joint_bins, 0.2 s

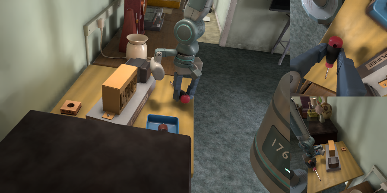R joints 60 46 122 -3 11 45, 248 -384 35, -1 -1 -100, 97 -23 0, 32. Torso joints 265. Base. Camera 672 227 519, -36 -75 -56, -92 39 7

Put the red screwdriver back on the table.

128 133 127 128 124 129 76 128 128 128 128
